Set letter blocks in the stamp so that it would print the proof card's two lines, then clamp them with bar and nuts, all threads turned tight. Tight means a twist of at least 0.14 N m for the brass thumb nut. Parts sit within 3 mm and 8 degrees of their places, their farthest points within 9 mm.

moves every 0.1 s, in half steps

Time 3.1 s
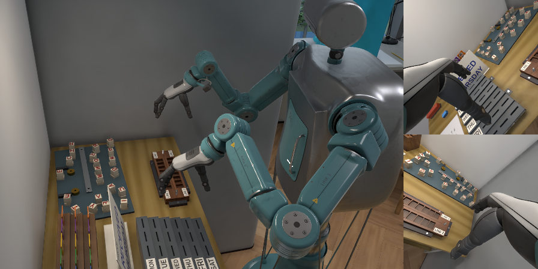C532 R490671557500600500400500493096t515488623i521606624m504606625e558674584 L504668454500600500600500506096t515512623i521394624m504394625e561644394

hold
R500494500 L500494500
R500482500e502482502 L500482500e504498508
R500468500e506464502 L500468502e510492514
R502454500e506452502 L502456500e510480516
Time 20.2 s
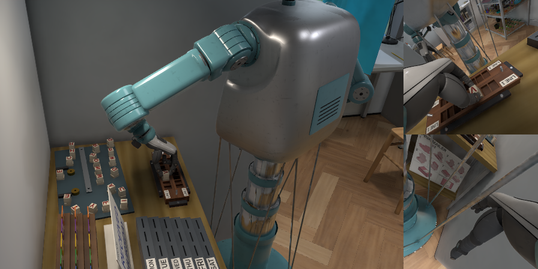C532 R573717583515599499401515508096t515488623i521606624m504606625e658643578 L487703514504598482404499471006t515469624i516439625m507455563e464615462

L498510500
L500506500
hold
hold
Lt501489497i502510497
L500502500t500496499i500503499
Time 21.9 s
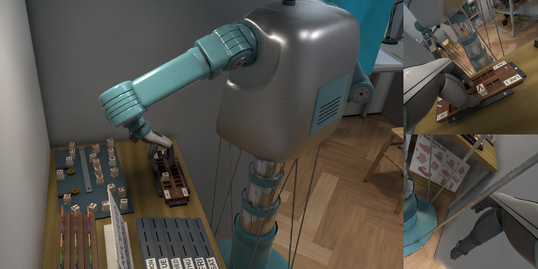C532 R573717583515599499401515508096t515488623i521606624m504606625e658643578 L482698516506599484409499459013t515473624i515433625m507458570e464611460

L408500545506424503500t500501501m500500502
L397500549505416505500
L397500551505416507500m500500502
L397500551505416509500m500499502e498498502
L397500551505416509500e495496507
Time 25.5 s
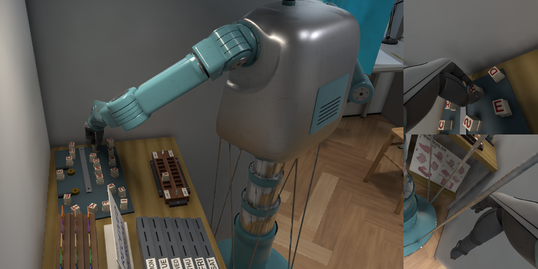C532 R573717583515599499401515508096t515488623i521606624m504606625e658643578 L418706553500600500566500425004t515467624i516439625m506456572e464624478

L500466500m500500497
L502450500t502485495m500500497
L504450499500502500500m500500497
L514460498500504498500m500500497
L540476492500508498500
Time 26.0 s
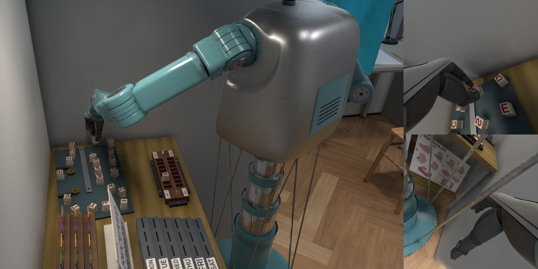C532 R573717583515599499401515508096t515488623i521606624m504606625e658643578 L419695553500600500565500424004t515466624i515439625m507456568e463619473

L569490486500514500500m500500497
L598498480500520500500
L615500477500524500500m500500497
L621502476500526500500
L621502476500526498500e512484459
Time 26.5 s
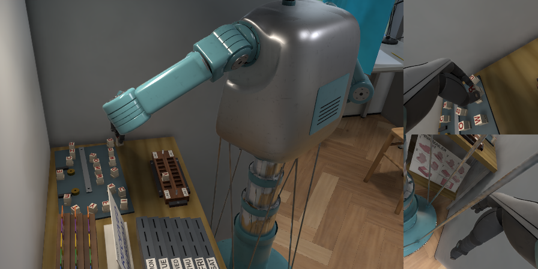C532 R573717583515599499401515508096t515488623i521606624m504606625e658643578 L445694547499600500550501413004t515466624i515439625m507456564e466616460

L621500476500524498500m500499498
L619502476500524498500
L611508476500524500500
L596514480498520500500
L565514486498514498500
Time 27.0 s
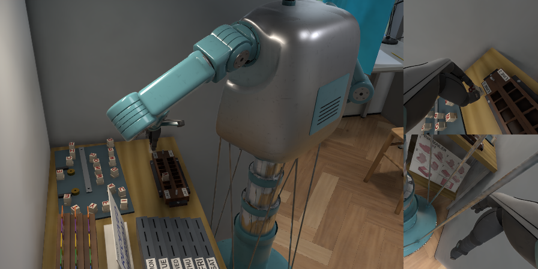C532 R573717583515599499401515508096t515488623i521606624m504606625e658643578 L475695541499600500531500405004t515466624i515439625m507455562e470616453

L535510493500508498500
L514506498
hold
hold
L498500500
hold
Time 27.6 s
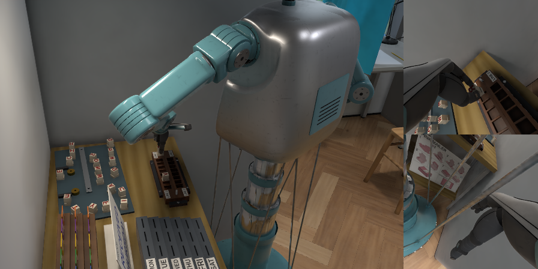C532 R573717583515599499401515508096t515488623i521606624m504606625e658643578 L479697540500600500527500404004t515466624i515439625m507455562e471617452

hold
L498512498506498503500
L499524496509498505500
L501528496507498505500
L500526498
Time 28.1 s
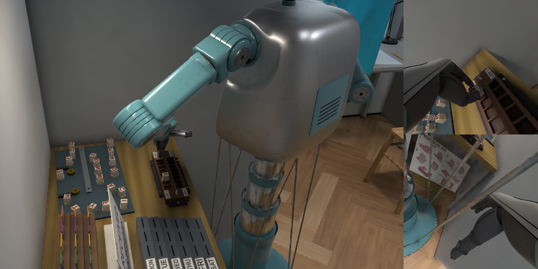C532 R573717583515599499401515508096t515488623i521606624m504606625e658643578 L479701540497600505528506404004t515466624i515439625m507455562e474620451

L500520500
L500516500
L500514500
L500512500
hold
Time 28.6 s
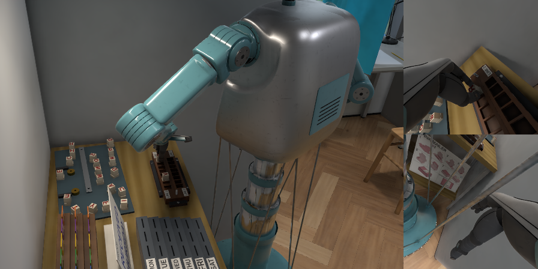C532 R573717583515599499401515508096t515488623i521606624m504606625e658643578 L479705540497600505528506404004t515466624i515439625m507455562e475622452

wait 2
Lt501493498i501507498
L500502500t500501500i500501500
Li500499500
Lt500501500i500498500
Lt500501500i500498500
L500498498t500502500i500497500
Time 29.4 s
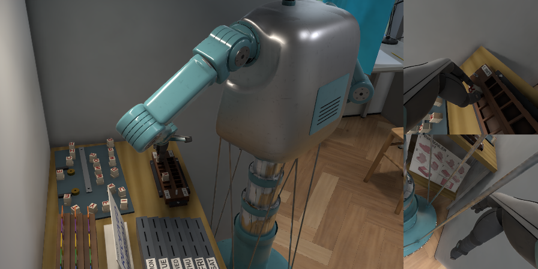C532 R573717583515599499401515508096t515488623i521606624m504606625e658643578 L479705540497600505528506404008t515469624i515437625m507455562e475623452

L500492500t500504500i500496500
L500484500t500504500i500497500m500500502
L500472500i500498500m500501506
L494464499500498500500t500502500m500502507
L472472498500486498500i500499500m500501507
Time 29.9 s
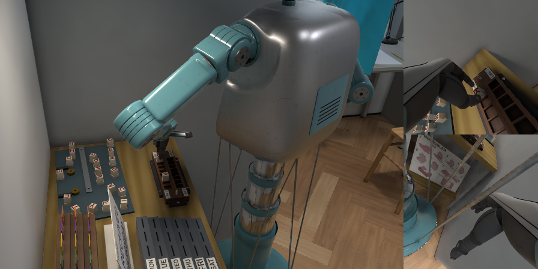C532 R573717583515599499401515508096t515488623i521606624m504606625e658643578 L479700540497600505529506404013t515473624i515433625m507457567e474619451

L446486496498472498500t500501500m500500505
L414496493498454498500m500499505e493494505
L388498493498442500500m500500502
L376500491498436500500m499500502
L374500491498434498500
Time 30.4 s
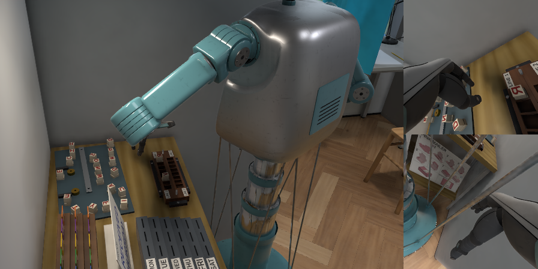C532 R573717583515599499401515508096t515488623i521606624m504606625e658643578 L455698538497600502566504425014t515473624i515432625m507457573e472619452

L372500489498432498500
L374500489498434498500
L382506490498438498500
L396510492500446498500
L430512493500462500500e492518541
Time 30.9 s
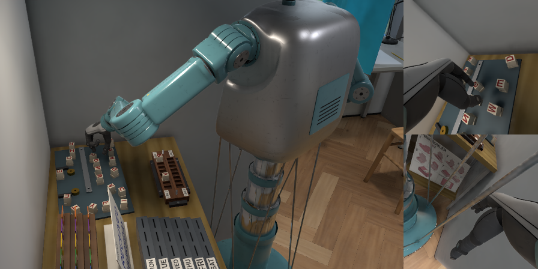C532 R573717583515599499401515508096t515488623i521606624m504606625e658643578 L423699535500600500596500473014t515474624i515432625m506457574e471626463

L462510496498478500500
L484506498
hold
hold
hold
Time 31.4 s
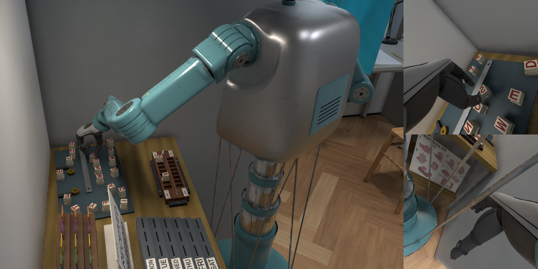C532 R573717583515599499401515508096t515488623i521606624m504606625e658643578 L418701534500600500599500483014t515474624i515432625m506457574e470627467

L502506510
L503514519500502502500
L504520517
L502522510
L499518504
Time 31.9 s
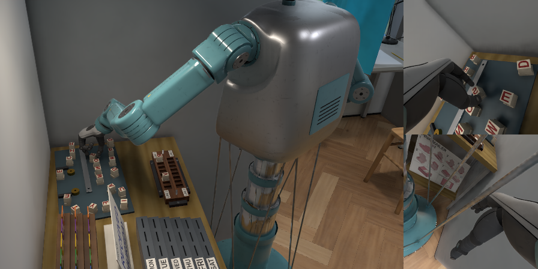C532 R573717583515599499401515508096t515488623i521606624m504606625e658643578 L419705538500600499598500482014t515474624i515432625m506457574e471630470

L500514502
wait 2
L500500500
hold
Lt500498500i499503500
L500502500t501496500i500505500
Lt500496500i500505500
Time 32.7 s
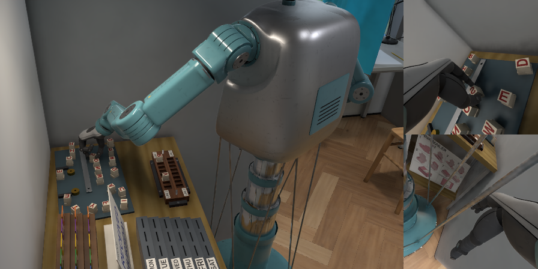C532 R573717583515599499401515508096t515488623i521606624m504606625e658643578 L419706538500600500598500482010t515471624i515435626m506457574e471631471

L500502500i500506500
Lt500497500i500505500
L500500500t500500501i500501500
L500498500t501496499i501506498
L500492500t501490497i502511496m500500497
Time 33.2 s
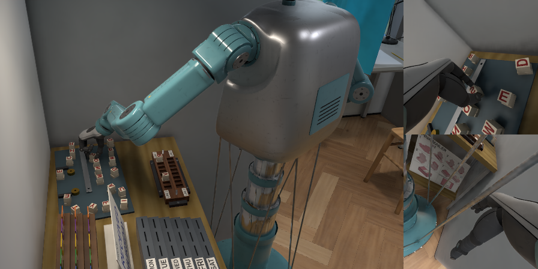C532 R573717583515599499401515508096t515488623i521606624m504606625e658643578 L419706538500600500598500482007t515470624i516439625m506457574e471631471

L500484500t501485495i502515495
L500466500t501485495i502514495
L500450500t501485495i502515495m500500497
L506448499m500500497
L515458496500498498500
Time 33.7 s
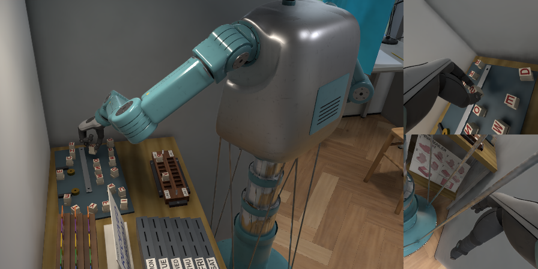C532 R573717583515599499401515508096t515488623i521606624m504606625e658643578 L420696538499600500598500482006t515469624i515439625m506456569e469627468

L544478490500492498500m500500497
L573492485500488500500
L600500479500482500500m500500497
L615500475500480500500e522510475
L621502474500478500500m500500497
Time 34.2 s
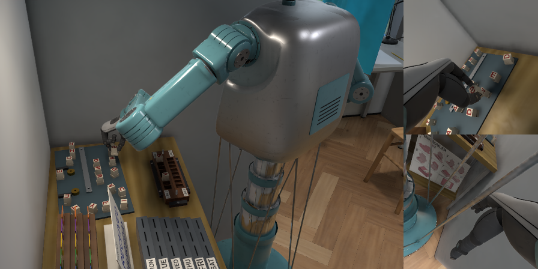C532 R573717583515599499401515508096t515488623i521606624m504606625e658643578 L443694532499600500600501496006t515469624i515439625m506456566e473627461

L621502474500478500500
L623502474498478500500
L623500474498478500500m500499498
L623502474498478498500e546542503
L621504474498480498500e550542506
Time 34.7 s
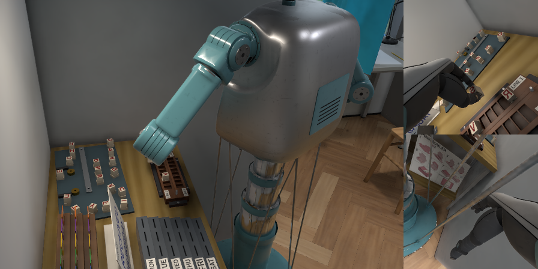C532 R573717583515599499401515508096t515488623i521606624m504606625e658643578 L476694525500600500599500517006t515469624i515439625m506455563e484636458

L613508477500482500500e556542506
L598514480500482500500
L567514486498488500500
L535512493498494500500
L514508498
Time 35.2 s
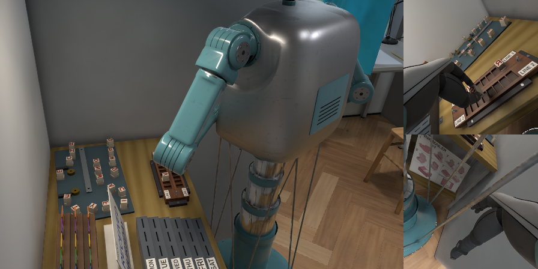C532 R573717583515599499401515508096t515488623i521606624m504606625e658643578 L494697522499600500596501527006t515469624i515439625m506455562e496645460

hold
hold
hold
L498510500498500500500
L498520500498502502500
L500526500498502502500
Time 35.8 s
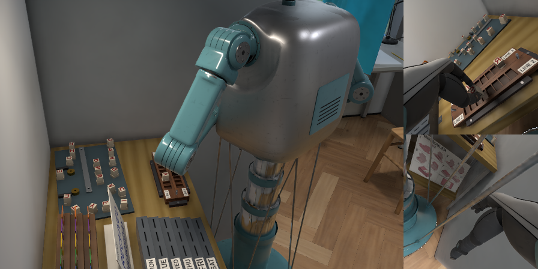C532 R573717583515599499401515508096t515488623i521606624m504606625e658643578 L494699521499600498596502527006t515469624i515439625m506455562e497645460

L500526500
L500520500
L500516500
L500514500
L500510500
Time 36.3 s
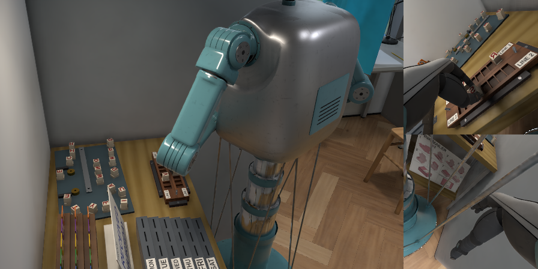C532 R573717583515599499401515508096t515488623i521606624m504606625e658643578 L494704521499600498596502527006t515469624i515439625m506455562e498646460

L500506500
hold
hold
hold
Lt500493498i501508498
L500502500t500501500i500501500
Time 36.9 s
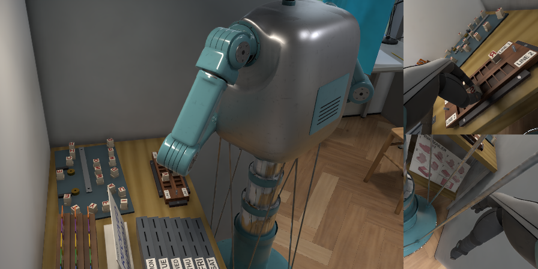C532 R573717583515599499401515508096t515488623i521606624m504606625e658643578 L494705521499600498596502527006t515469624i515439625m506455562e498646460

Li500499500
Lt500501500i500498500
L500500500t500502500i500498500
L500498500t500503500i500497500
L500492500
L498484500i500497500m500501503
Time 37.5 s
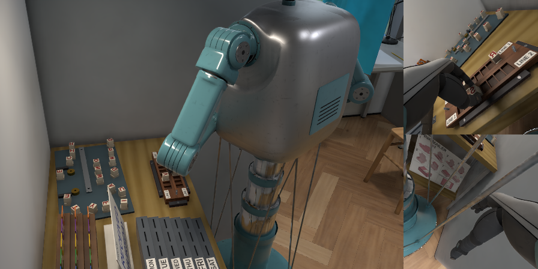C532 R573717583515599499401515508096t515488623i521606624m504606625e658643578 L494704521499600498596502527012t515473624i515435626m506455562e498646460

L498472500i500497500m500501504e488494500
L494466497500498500500m500503506
L478474485500494500500m500500507
L456488467498490498500m500499505
L431496445498486498500m500500504
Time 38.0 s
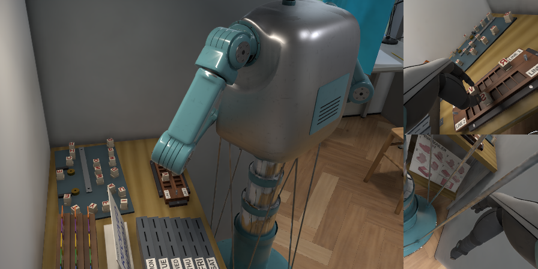C532 R573717583515599499401515508096t515488623i521606624m504606625e658643578 L490698518499600498595502530014t515473624i515432626m506457570e495642457

L411498430496480497500t500501501m500500502e455438449
L401500422496478499500m500500502e451428450
L399500422496478499500m500499502e456424455
L399500422496478497500e461424462
L401500422498478498500e464426470
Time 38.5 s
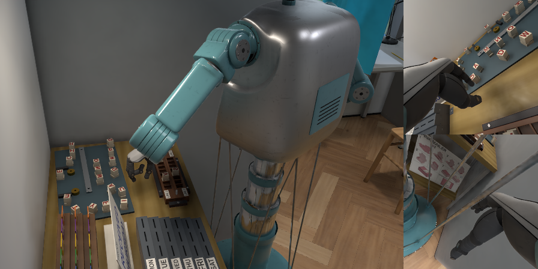C532 R573717583515599499401515508096t515488623i521606624m504606625e658642578 L464698498502600495588501548015t515474625i515432626m506457573e483624445

L399500422498478498500m500500501e467428477
L399498422496478497500e470436485
L399498422496476497500e475446492
L401500422498478500500
L406504427498480500500
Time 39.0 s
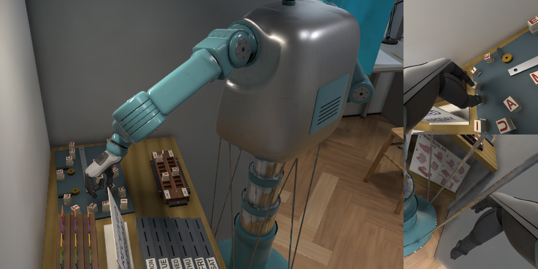C532 R573717583515599499401515508096t515488623i521606624m504606625e658643578 L437698477506600494576500565015t515474625i515432626m506457574e476608441

L419510435498482498500
L444512457498486500500
L469510477
L489506490
L499502496500500500500
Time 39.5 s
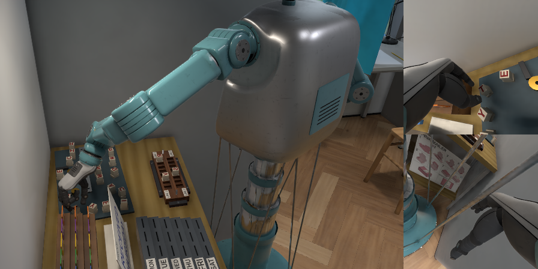C532 R573717583515599499401515508096t515488623i521606624m504606625e658643578 L424701467507600493569500572015t515474625i515432626m506457574e475609442

hold
hold
L493506507
L488512512
L488520512
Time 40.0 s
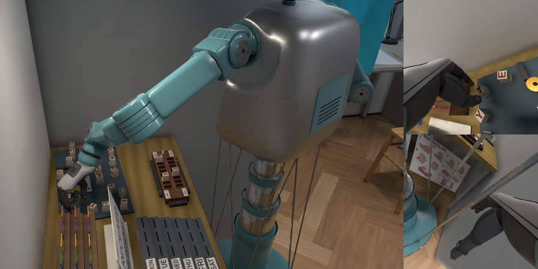C532 R573717583515599499401515508096t515488623i521606624m504606625e658643578 L423702468507600494569499572015t515474625i515432626m506457574e476612443

L493522509
L497520504
L500514502
hold
L500502500
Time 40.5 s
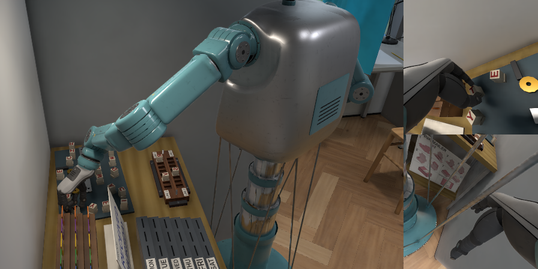C532 R573717583515599499401515508096t515488623i521606624m504606625e658643578 L422706469507600493569500572015t515474625i515432626m506457574e477617446

hold
hold
L500502500t501496500i500504500
Lt501494500i500506500
Lt500494500
Lt500494500i500506500
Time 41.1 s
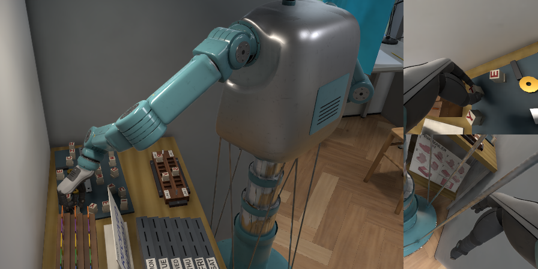C532 R573717583515599499401515508096t515488623i521606624m504606625e658643578 L422706469507600493569500572008t515470625i515436626m506457574e477617446

Lt500496499i500505499
L500498500t501490497i501510497m500500497
L500494500t501485494i502515494
L500484500t501486495i502513495m500500497
L500466500t501485495i502514495m500500497
L500452500m500500497
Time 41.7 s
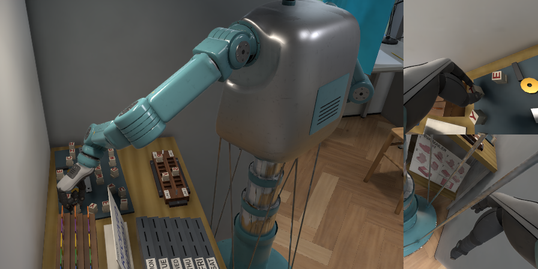C532 R573717583515599499401515508096t515488623i521606624m504606625e658643578 L422703469507600493569500572005t515468624i515439625m506456571e476614444

L502450502m500500497
L509458509498502500500m500500497
L526474528500506500500
L545490549500510500500m500500497
L562498570500514500500
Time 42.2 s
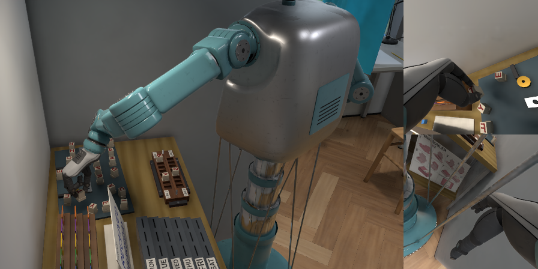C532 R573717583515599499401515508096t515488623i521606624m504606625e658643578 L427694475507600493572500569006t515468624i515439625m506456567e474607442

L574500584500516498500t502485495m500500497
L580500589500518498500e509550520
L579500591500518500500e510558528
L581502591500518500500m500499498
L581502591500518500500
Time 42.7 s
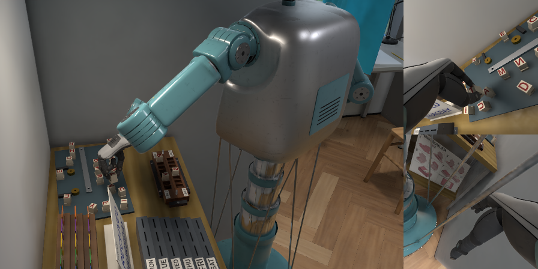C532 R573717583515599499401515508096t515488623i521606624m504606625e658643578 L448694498505600492582500557005t515468624i515439625m507456564e478622448

L581500591500520498500
L578500587500518498500
L564500570502514500500
L547500554502512500500e510532540
L540502544500510498500e506524537
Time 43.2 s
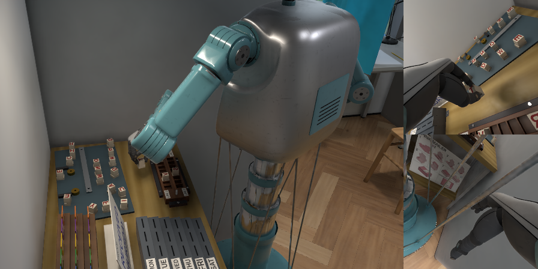C532 R573717583515599499401515508096t515488623i521606624m504606625e658643578 L466694518504600492590500544006t515468624i515439625m507455562e482637461

L540502544500508498500e477504547
L540502544500508498500e436472563
L534500540500508500500e422456573
L531500535500508500500e438460576
L535500536500508498500e458472575
